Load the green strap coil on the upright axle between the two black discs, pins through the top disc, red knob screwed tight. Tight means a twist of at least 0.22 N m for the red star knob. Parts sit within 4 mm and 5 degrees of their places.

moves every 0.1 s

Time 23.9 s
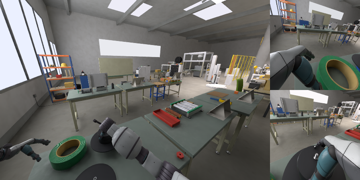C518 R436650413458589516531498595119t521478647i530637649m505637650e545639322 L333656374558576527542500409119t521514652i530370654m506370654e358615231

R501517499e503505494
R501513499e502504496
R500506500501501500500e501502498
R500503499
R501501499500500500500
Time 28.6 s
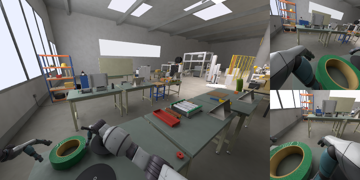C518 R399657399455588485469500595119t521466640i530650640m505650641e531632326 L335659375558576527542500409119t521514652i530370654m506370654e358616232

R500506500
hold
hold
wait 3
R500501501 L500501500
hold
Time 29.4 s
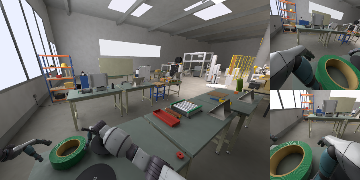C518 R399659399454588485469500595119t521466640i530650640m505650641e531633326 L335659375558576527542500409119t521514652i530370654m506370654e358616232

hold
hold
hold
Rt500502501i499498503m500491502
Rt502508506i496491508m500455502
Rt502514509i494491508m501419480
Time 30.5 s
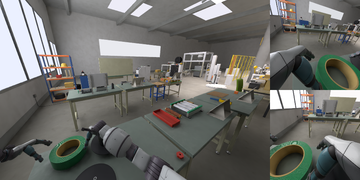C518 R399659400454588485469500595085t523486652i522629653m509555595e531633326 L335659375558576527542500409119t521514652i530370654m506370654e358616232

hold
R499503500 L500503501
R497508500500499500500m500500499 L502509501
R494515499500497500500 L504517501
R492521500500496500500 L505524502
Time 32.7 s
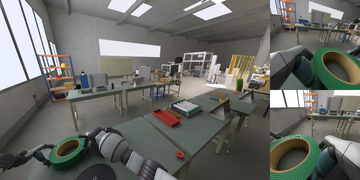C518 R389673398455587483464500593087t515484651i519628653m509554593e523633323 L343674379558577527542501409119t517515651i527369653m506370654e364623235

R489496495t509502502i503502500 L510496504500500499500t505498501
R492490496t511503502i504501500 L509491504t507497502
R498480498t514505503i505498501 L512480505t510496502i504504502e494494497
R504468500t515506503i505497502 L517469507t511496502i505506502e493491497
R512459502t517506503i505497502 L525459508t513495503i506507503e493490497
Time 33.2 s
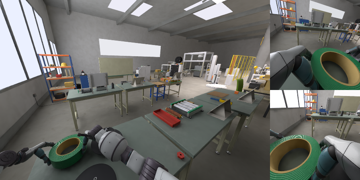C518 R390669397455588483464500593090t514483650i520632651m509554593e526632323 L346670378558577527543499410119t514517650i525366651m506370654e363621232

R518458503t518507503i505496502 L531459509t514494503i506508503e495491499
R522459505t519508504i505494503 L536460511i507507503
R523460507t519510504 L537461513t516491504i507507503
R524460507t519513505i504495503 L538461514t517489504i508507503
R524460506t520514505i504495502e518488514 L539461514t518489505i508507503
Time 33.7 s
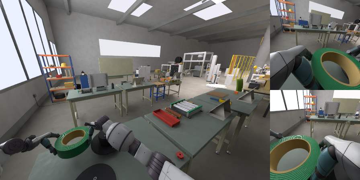C518 R404649402455588483464499593091t517481650i522632652m509554593e536629329 L358650384557577527543500410119t516518650i526368652m506370654e359616233

R524459506t520514505e518487514 L540460513t518488504i509509503
R524459506t521514505i504493503 L540460513t519488505i509510504
R524461506t522514505i503492503 L541461513t518488504i509511504
R524462507t522514505i503490504 L542463514t519488504i508513504
R527469507498501500500t522515505 L544469515t519488504i507514505
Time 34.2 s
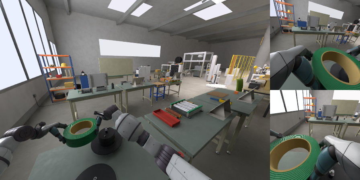C518 R419631408455588483463499593090t518483650i522633651m509554593e547623336 L373632389558577526542499409119t520516651i530365652m506370654e359613238

R529476507t522516505i503489504 L547477516t518487504i506515505
R533486509i503488504 L552486517t518486504i506516505
R536493510t522517505i503487504 L554492519t518486504e513506520
R538498511t523518505i503487504 L556497519t519485504i505517505e515507521
R537500511t524518505i503487505 L557499519i505518505
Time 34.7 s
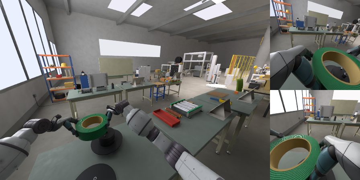C518 R440626415455588482463499593089t519484651i522632651m509554593e561621337 L393627397558577526542499409119t521517651i531367652m506370654e363613246

R536501510t524519505i503486505e527498498 L555500518t518484504
R532503509t525519505 L552503517t518483505i504519506
R525509506t524520505i503484505 L545509514t518482505
R516514503 L536513511t518481505i504519505
R505518499t523522506i504484505 L525517507t519480505
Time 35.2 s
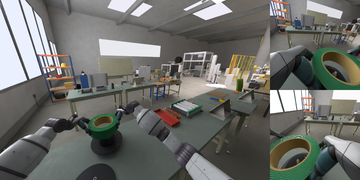C518 R458631422455587482462499593090t521483651i521631652m509554593e574622335 L411631404558577525541499409119t521517651i531369653m506370654e370618254

R497517496t523523505 L518517504t519480505i504519505
R492514494i505484505 L513513502t519479505
R491510494t524524505i505483505 L512509501i504520505
Rt524524505 L512502502t519478505
Rt524525505i505482505 Li503521506
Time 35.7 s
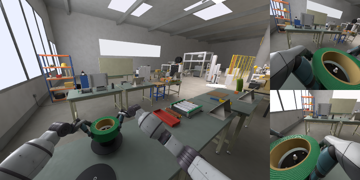C518 R460638423455588482462500593089t521483651i521631652m509554593e575624333 L413639404558577525541499409119t521516651i531368653m506370654e373621254

R491497494i504481505 Lt519477505
Rt523526505 Lt520477505i503522506
Rt523527505
Li504522506
Rt523528505 Lt521476505
Li504522506
Rt523528505 Lt521475505
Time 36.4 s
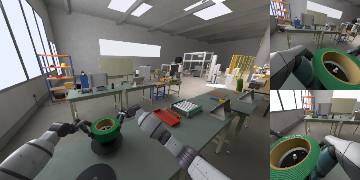C518 R460638423456588482462500593088t522484651i521632652m509554593e575624333 L412639404558577526541499409119t521516651i530370653m506370654e373621254

Rt523528505
Rt523529505i505480505
Lt521474505
Li504522505
Rt523530505i505480506 Lt521473505
hold
R490496494 L513497501t521472506
R491498493501502502500t522531505 L514498501i504520505
R492501493 L515500500502500500500
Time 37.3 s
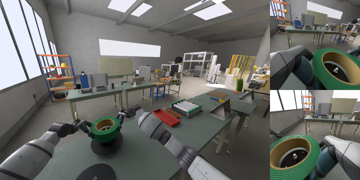C518 R460639422455588482462500593088t522485651i521632651m509554593e576624333 L412639404558577527542500409119t521516651i530372654m506370654e373621253

R492504493501502502500t522530505 L515504500t521471506i504519505
R492506493 L515507500502499500500
R491508493t522529505 L514508501
R490510494 L513509502
R489513494t522528505 L512512503t521472505
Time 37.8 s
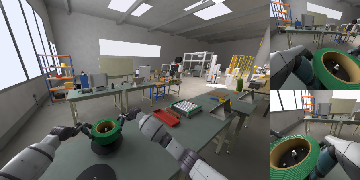C518 R460644422455587483462499593088t521485651i521633651m509554593e577627331 L413645404557578527542502409119t521514652i530371654m506370654e374623252

R490518494 L512518502i504519504e507507501
R490524493 L513523502t521473505
R490525494t522527505 L513525503
R490524494 L513524503t521475504
R489520494t522526505 L512520503t521476504i504520505
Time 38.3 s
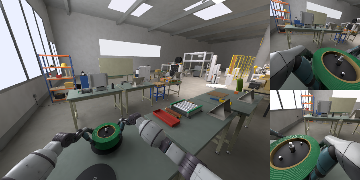C518 R461656422455587483463499593088t522485651i521633651m509554593e576631327 L413657403557578527541501409119t521512652i530370653m506370654e376627250

R489514493t521526505 L512513503
R489509493 L512509503
R490505494 L513505503t521477504
R489503494t521525505 L512502503t521478504
Ri506480506 L512503503i504521505
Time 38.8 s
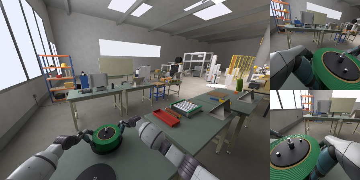C518 R460662423454587483463498593088t522485651i521633651m509554593e575633326 L413662404557578527541502409119t522512653i531369653m506370654e377629251

Lt520479504
L513502504t520479504
Li502522506
R489501494500501501500 Lt519480504
Rt520525505
Lt518480504i501522505
R488501494 Lt518480504
Lt518481504
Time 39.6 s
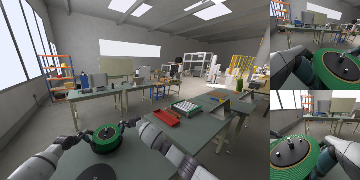C518 R461662423454587483463498593088t522485651i522633651m509554593e575633326 L413662404557577528541502409119t523513652i531370654m506370654e377629250

R490501495t506511503i501485505 L511501503t505493502i499506502m500503500
R495500496t501509503i500488504 L507500501t500498501i499502501m500507500
R503498499t500512502i500495502e506499500 L499499498t499499500i499501500m500510500
R516497504t501514502e514496501 L486498493500499500500t501500500i501501500m500511500
R528494508500501500500t502512502i501499501 L476494488t501500500m500511500
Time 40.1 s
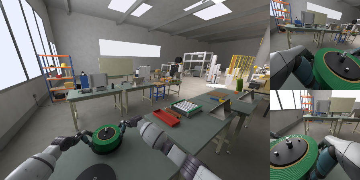C518 R464661423453587483464498593075t521496653i521629653m509554593e578632326 L410662401557577528542502409114t521513652i530375655m506382654e376629248

R537488509500502500500t500509500 L471488483500498500500m500511500
R540487505500504500500t500504500 L477486478499497501500t500486503i500503501m500501500
R543490498500507499500t500503500 L490489472497494502500t500495501i500497499m500501500
R545493490499510499500t500501500i500498501 L506492467496491503500t500493501i500500499m500502500
R549496484499514499500t500511501i500489503m500500498 L520496460495489505500t500496499i500503499e495508471
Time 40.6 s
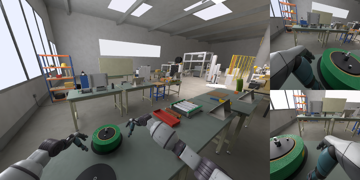C518 R483657424453587488473499596069t521502653i522627654m509554593e594631321 L403657390553579530549500413103t521505654i530377656m506388654e370628237

R552500480499516499500t500501500i500499500m500500501 L528499455494487506500t500492500i500506499
R554502477500517499500t500501499i500498500m500500501 L531501453494485506500t500490500i500505499
R554504477499517499500t500497499i500499499m500500501 L532502452493485505500t500496500i500506499
R553505477499518498500i500493500 L533503452493485506500t500496500i500503500
R553504478499518498500i500491500 L532503453493485506500t500498500i500503500e513516489
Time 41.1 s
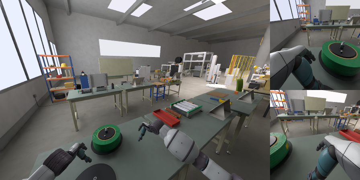C518 R513658413452588503506500600061t521505653i522617655m509554593e615633305 L419657365535587534572498430086t521495653i530387655m506390654e372637224

R553504477499518498500i500495500 L533504453493485506500i500504500e515516494
R554504477499517498500i500495500 L532503453492485506500i500503500e517516498
R554504477499517498500 L533504452492485506500i500503500e522518501
R553504478499517498500 L531506456493486506500t500491500i500504500m500504500e523518503
R553505477498518498500 L527510462493488505500t500501500i500499500m500501500e522517503
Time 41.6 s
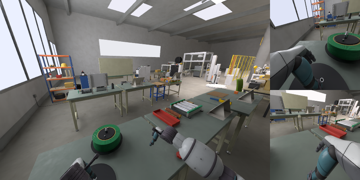C518 R537659403456589515533500595058t521505653i522611655m509554593e631631287 L432659343520592533586499449081t521492654i530391655m506391654e381645221

R553505477498518498500 L520514471494491504500t500498500i500501500m500501500e519515502
R553504478499518498500 L513516481495494503500t500504500i500499500m500498500e514511500
R553505478499518498500 L508517489497496502500e509507498
R553505478499518498500 L504513496
R553505478499518498500 L501509499
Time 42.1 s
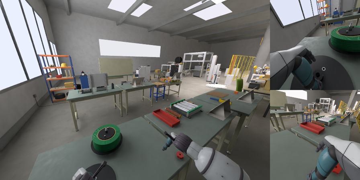C518 R567662391465590527563501578058t521505653i522611655m509554593e642629269 L438667334513595529591500459082t521493654i530391655m506391654e387650220

R553506477498518498500e511498466
R550507479498517498500e510498469
R544510482499515498500
R534516485499512498500
R523516491499508499500
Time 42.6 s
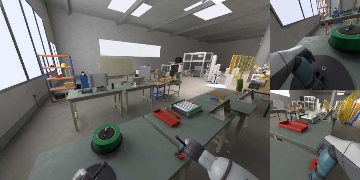C518 R589666382474591533580501560058t521505653i522611655m509554593e646629253 L438667334513595529591500459082t521493654i530391655m506391654e388650219

R513517495499505499500
R506514498
R501510499
hold
hold
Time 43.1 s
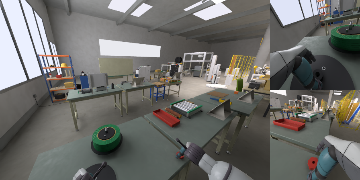C518 R592671382476591533582501558058t521505653i522611655m509554593e644631250 L438667334513595529591500459082t521493654i530391655m506391654e388650220

hold
R500505500t500504500i500497500e502498500 L501506499t500498500i500501500m500503500
R500509500t500506500i500495500 L502512498499500500500t500495500i500505500m500507500
R500514500500499500500i500495500 L502519497t500492500i500508500m500505500
R500515500t500505500i500495500 L501520498t500492500i500509500m500505500
R500514500t500503500i500498500 L500518498t500497500i500504500m500505500
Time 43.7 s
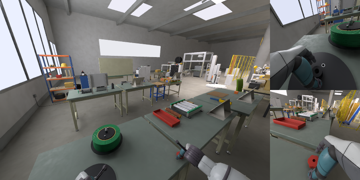C518 R592676381476591533581501558049t521510653i522605655m509554593e644632249 L438674333513595528591500459068t521486654i530398655m506397655e389652217

R500509500t500510500i500490500m500500497 L500512499t500497500i500503500
R500504500t500502500i500498500m500499500 L500506500t500499500m500501500
Rt500506500i500494500m500500499 Lt500493499i500506499m500501499
Rt500497500i500503500m500500502 Lt500499500i500500499m499500500
Li500499500
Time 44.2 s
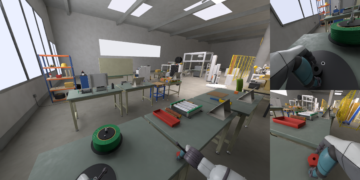C518 R592678382476591533581501558039t521517653i522599655m509554592e643633248 L438677333513595528591500459058t521481653i530404654m506401654e389652215

Rm500500501 Lt500502500
Rt500504500i500495500 Lt500496500i500505500m500503500
Rt500509500i500491500 Lt500492500i500509500m501506500
Rt500512500i500488500 Lt500490500i500511500m501509500
Rt500511500i501489500 Lt500489500i500511500m500511500
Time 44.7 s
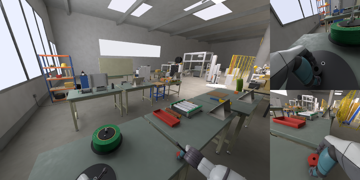C518 R592678381476591533581501558032t521522653i522593655m509554593e643633248 L438677333513595528591500459048t521476653i530409655m506406654e389652215

Rt500510500i500499500 Lt500490500i500505500m500511500
Rt501507499i501490498m500500498 Lt500497499i500503499m500499500
Rt502516496i503480495m500499496 Lt501487497i500510498m500499499
Rt502524494i504469492 Lt502477493i500517495m500501498
Rt502526494i504472493m500500496 Lt502474493i500518495m500505498
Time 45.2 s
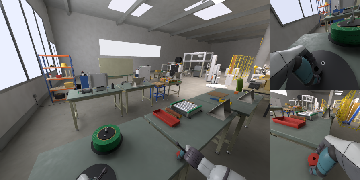C518 R592678381476591533581501558028t521524653i522591654m509554590e643633248 L438677333513595528591500459041t521473653i530411655m506412654e389652215

Rt502528493i504472493m500500496 Lt503473493i499522495m500507499
Rm500500496 Li499523494
Rm500500496
hold
R500499500t503527494m500500496 L500499500
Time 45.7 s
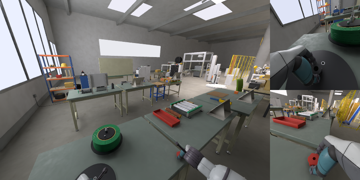C518 R592678382476591533581501558027t521524653i522590654m509554584e643633248 L438677333513595528591500459037t521471653i530411655m506416653e389652215

R500494500 L500494500e497497504
R498488500m500501497 L500486500
R492481502500498499500e504494509 L500472502
R485476503500497499500e504493514 L500460504500501500500
R474473506500495500500m500501498e501495521 L500449507500502500500
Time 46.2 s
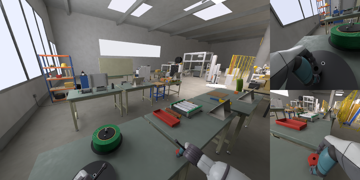C518 R589671382476591533580500560028t521524653i522590654m509555580e644631252 L438667334513595528591500458037t520471653i530411655m506416653e388650220

R464474508500492500500e497498526 L501445509
R456477510499490500500e494499532 L500443511499502500500
R454479511500490500500e492501533 L500443511500502500500
R464484509500492501500e492501526 L500455509
R475490505500495501500 L502470507500501499500e484477527
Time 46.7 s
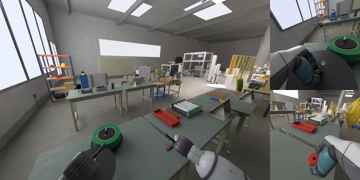C518 R570661386472591529571499570028t521524653i522590654m509556578e641631266 L438643338514595528590500456037t520471653i530411655m506416653e388645236

R482490503500496501500 L500476506500501500500t505474493m500504498e463455527
R483492503500496500500 L498477505e457447526
R482494504499496500500 L498480504e467455522
R477491506500495501500 L499477509499501499500e478463522
R466485508500492501500 L500470519500502499500e487467526
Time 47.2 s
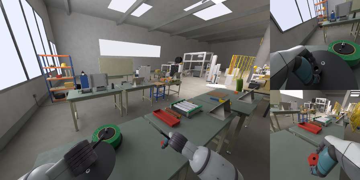C518 R558656389469591527565500576028t521524653i522590654m509556578e638632273 L438631341514595527589500454037t521471653i530411655m505417653e372625249

R456481510500490500500 L499470531500502499500e496472530
R451480511500490500500 L499479542500502500500e504480530
R450480512500490501500 L498489550500502500500e510487529
R450479512500489501500 L499494555500502500500e513489528
R451479511500489501500 L499497557500502499500e515490528
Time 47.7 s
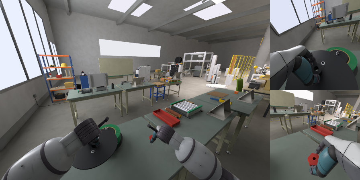C518 R534646393465591521551500586028t521524653i522590654m509556578e626634290 L438622363515596526587500451037t521471653i530411655m505417653e375614264

R451479511500489501500 L499498558501502500500e516490527
R451480511500490501500 L499501557502502500500e516491526
R450479511500489501500 L499503557502502500500e518491525
R451480511500489500500 L499506557502502500500e519492524
R452479511500490500500 L499510556502502500500e520492523
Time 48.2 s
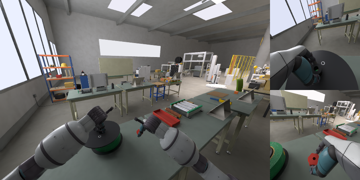C518 R509636399462591514534500594028t521524653i522590654m509556578e609635307 L438623392516596525585499448037t521471653i530411655m505417653e384609278

R456483509500491501500 L499513550502502500500e519494521
R463487508500492501500 L499513541e517496517
R474491506500494501500 L500510530502501500500
R484495503500496501500 L500507518
R493498500 L500505509
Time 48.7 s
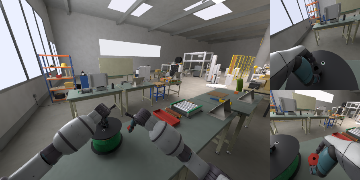C518 R493630402461591509523501597028t521524653i522590654m509556578e596634317 L438629410517595525584499446037t521471653i530411655m505417653e392606286

hold
hold
R500500500
hold
hold
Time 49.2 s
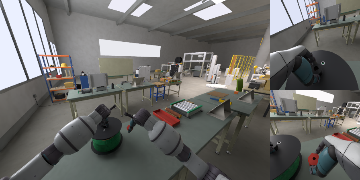C518 R491630402460591509522500598028t521524653i522590654m509556578e595634317 L437630412517595526584500446037t521471653i530411655m505417653e393607287

L500501499
L500503499
L500504499501500501500
L501504499
L501505499
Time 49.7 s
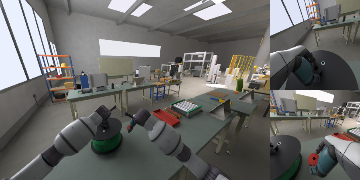C518 R491630402460591509522501598028t521524653i522590654m509556578e595634317 L437632412516595526584501446037t521471653i530411655m505417653e393608286

L501505499
L500504500
L500503500
L500504500
L500505499t505474493i499523494m501503499
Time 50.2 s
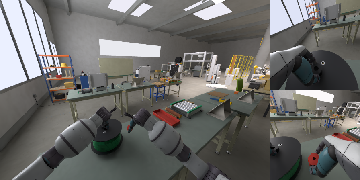C518 R491630402460591509522500598028t521524653i522590654m509556578e595634317 L438635412516595526584501446037t521471653i530411655m505417653e393609286

L500504499
L500504499
L500504500
L500505500
L500504499
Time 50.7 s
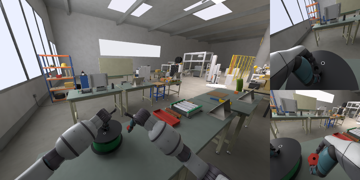C518 R491630402460591509522500598028t521524653i522590654m509556578e595634317 L438638412516595526584501446037t522471653i529411655m506417653e394611285

L500504499
L500505499
L500504500e499499499
Rt504528493 L500504500e499499500
L500503500e499500499
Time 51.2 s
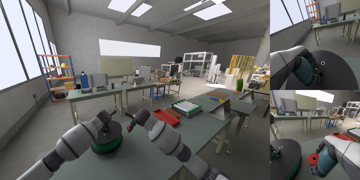C518 R491630402460591509522500598028t521524653i522590654m509556578e595634317 L438641412516595526584501446037t522471653i529411655m506417653e394611284

L500505499e500503499
L500504500e500502499
L500504500e500502499
L500504500e501502499
L500505499e501502499
